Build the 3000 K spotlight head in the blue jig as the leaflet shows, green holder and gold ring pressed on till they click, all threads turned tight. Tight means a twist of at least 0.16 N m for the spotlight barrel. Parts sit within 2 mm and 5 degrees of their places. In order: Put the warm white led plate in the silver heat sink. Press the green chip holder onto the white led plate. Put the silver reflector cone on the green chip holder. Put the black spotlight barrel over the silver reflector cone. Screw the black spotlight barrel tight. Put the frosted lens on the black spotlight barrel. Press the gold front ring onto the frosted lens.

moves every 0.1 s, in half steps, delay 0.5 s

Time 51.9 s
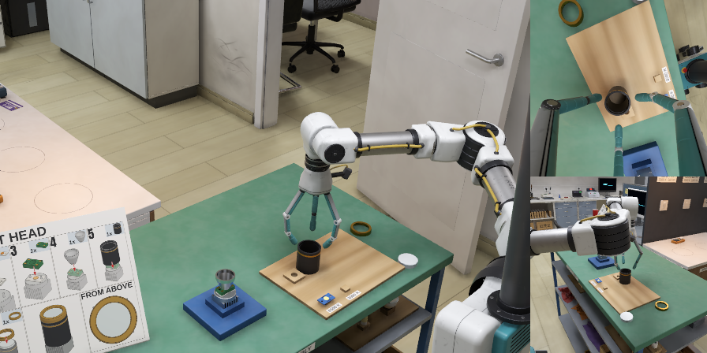C531 R540767633500600500485500401073t500457699i537521699m463521699e632698630

R499496496
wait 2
R499510498
R497524499
R497538499
R497540499e501512502
R501534497e501512502
R501524497
R501514497
R501508497
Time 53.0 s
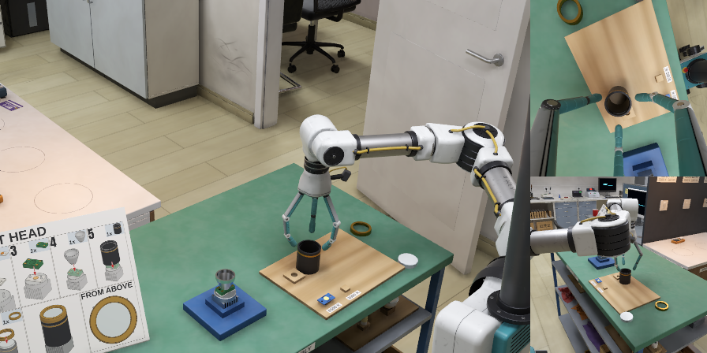C531 R540771634500600500485500401073t500457699i537521699m463521699e631700631

hold
hold
R499498496
hold
hold
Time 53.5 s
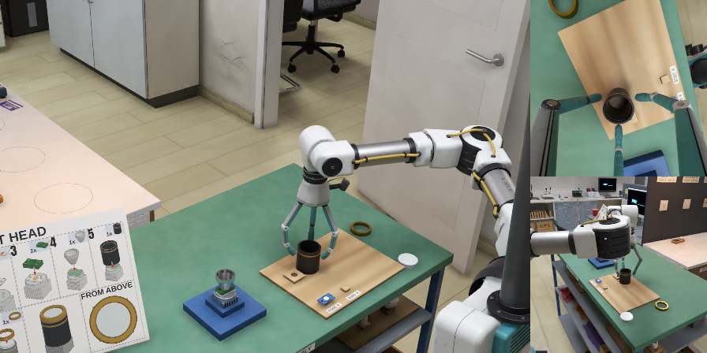C531 R540776634500600500485500401073t500457699i537521699m463521699e632702631

Rt500505500i495497500m505497500
Rt500511500i491495500m509495500
Rt500503500i495497500m505497500
Rt500510499i487492498m513492498
Rt500503500i501500500m502499500
Rt500506500i493496499m507496499
Rt500513497i483491496m516491496
Rt500520495i473484492m526485492
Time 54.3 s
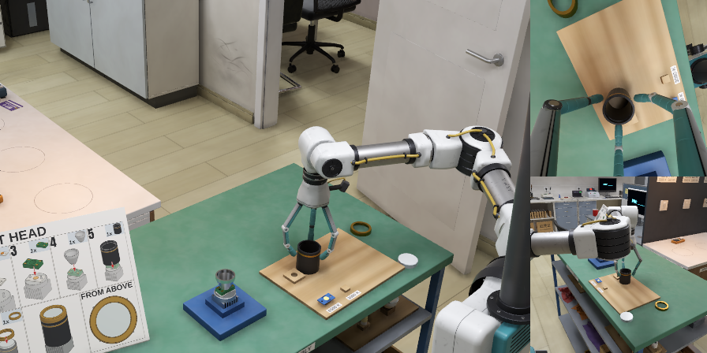C531 R540777634500600500485500401057t500465699i531518699m470517699e631702631

hold
Ri475485492
Rt500517496i477486493m523486493
Rt500516496i478486493m522487493
hold
Rm522488493
R501494497
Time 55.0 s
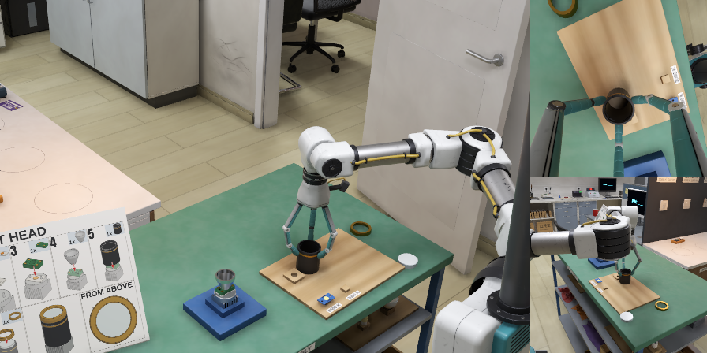C531 R540777634500600500485500401052t500467699i529517699m473516699e631702631

R501484497i477486493m522487493
R499470496500498500500
R490448488500488500500
R479430479503474501500
R456418459503456501500
R436412440503442501500e436460484
R415412422502428499500e413458477
R404414412504420499500e401458470
R398418406504414501500e396464463
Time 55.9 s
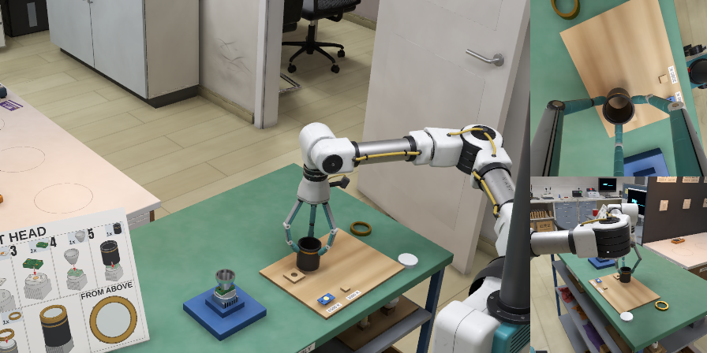C531 R539771633500600500488500401052t500467699i529517699m473516699e630699630

R395422405504412501500e392466456
R393428403504410501500e390468448
R392436402506412500500t500517496i476486493m523487493
R389454398506416500500
R392474402506422500500
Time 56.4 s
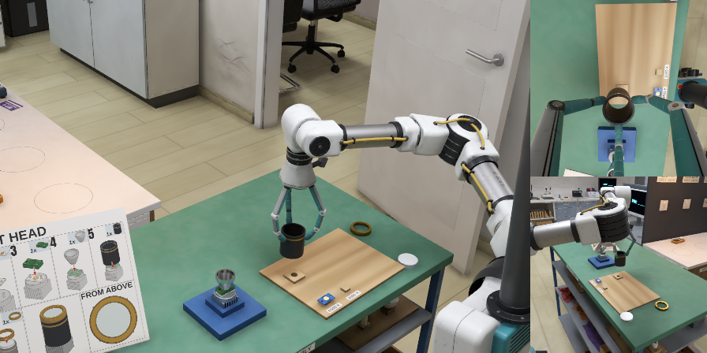C531 R524754620499600502534502406052t500467699i529517699m473516699e613691625

R406504414504430499500e404508440
R427528433504442499500e430518457
R458540459502462499500e464522480
R481538479501480502500
R496526493
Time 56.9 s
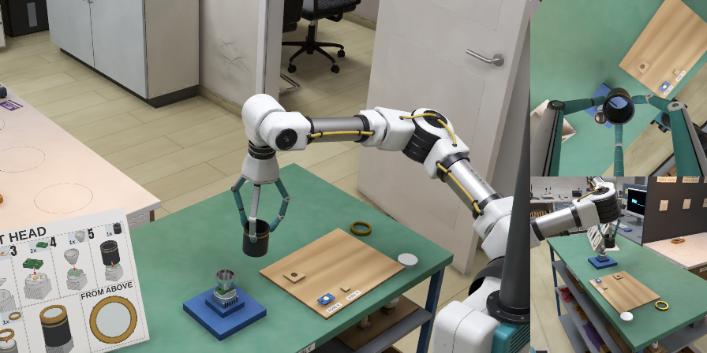C531 R501741600498600504583504444052t500467699i529517699m473516699e589686613

hold
hold
R499500498
hold
hold
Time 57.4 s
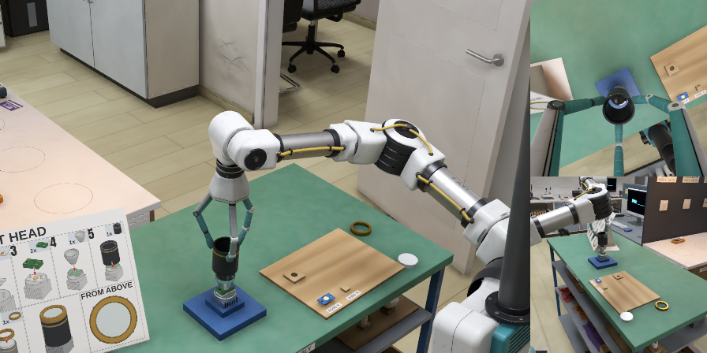C531 R489748590497600505597504474052t500467699i529517699m473516699e580689607

hold
hold
R501510497
R502524499501500497500
R502534499
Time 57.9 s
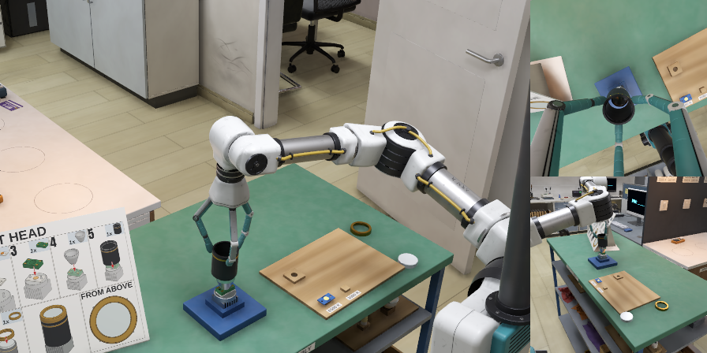C531 R489749590497600505596505474052t500467699i529517699m473516699e580690607

R501536497
R501536496
R501538497
R499546498
R496548501t500518496i474485492m524487493
R497536499i473485491m526487492
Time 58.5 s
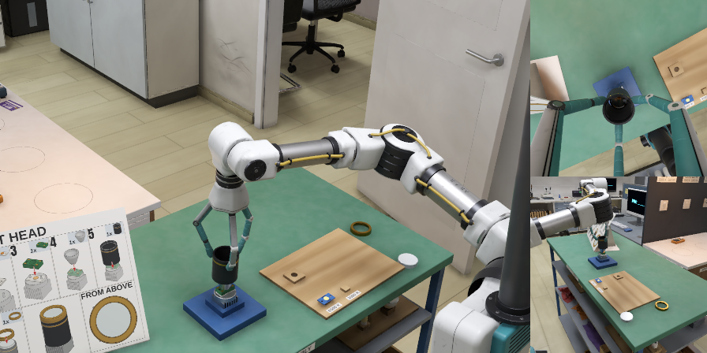C531 R489754590498600505597504474052t500467699i529517699m473516699e580692608

R503522497i474485492e501510504
R502524499i476485493m527487492e501510504
R501524502e501510504
Re501510504
Rt500519495m526486492
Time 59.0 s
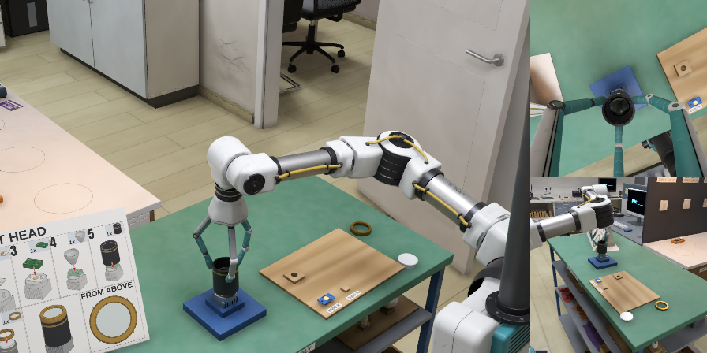C531 R489761590498600506597504474052t500467699i528517698m472516699e580696609

hold
hold
hold
Ri474483492m524485493
hold
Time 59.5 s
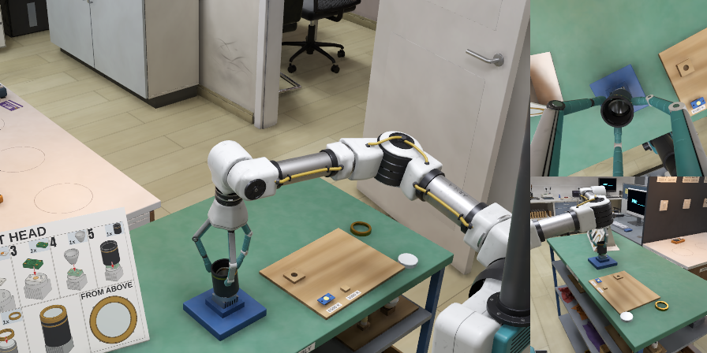C531 R489762589497600506597504474052t500467698i526518697m471515699e580696609

hold
R500494494
hold
hold
R501496496
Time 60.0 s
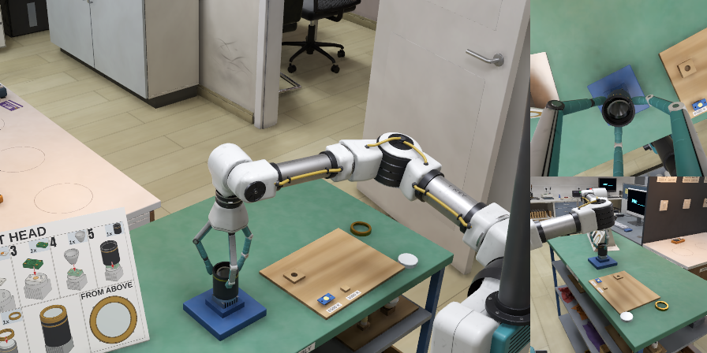C531 R489764590498600505597504474052t500467698i527518699m471515699e580697610

hold
Rm526486492
hold
hold
hold
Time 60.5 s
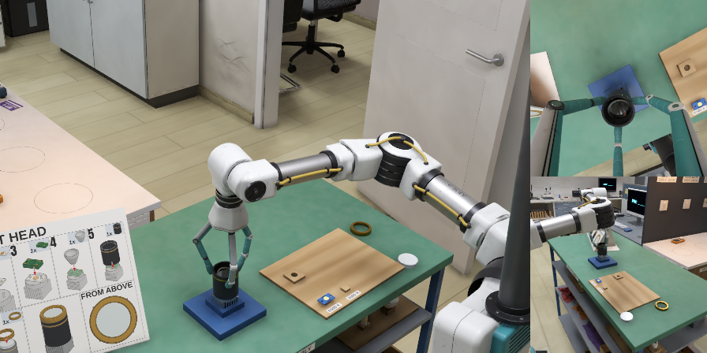C531 R489764590498600505597504474052t500467698i527518699m472515699e580697609

R499498498
Rt500518497i474484491m525486492
R499498496
R500498494
R503498495
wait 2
R503498497
R502498499
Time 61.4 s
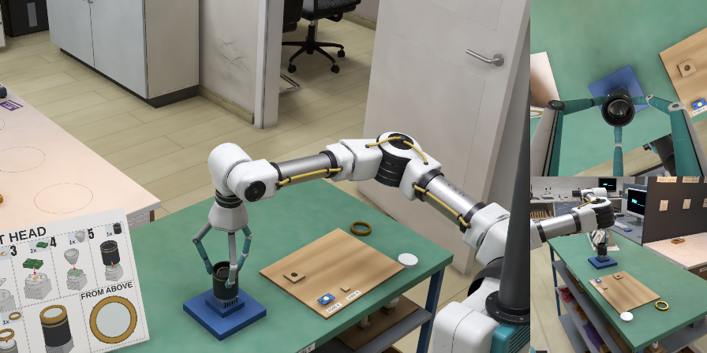C531 R489764590498600505597504474052t500467698i527518699m472515699e580697609

hold
hold
hold
R501498496
hold
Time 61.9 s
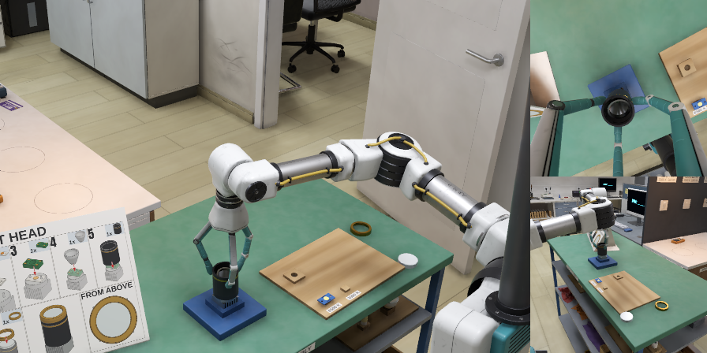C531 R489764590497600505597504474052t500467698i527518699m471515699e580697610

hold
R501490496
R501484496
R501482497
R501484497
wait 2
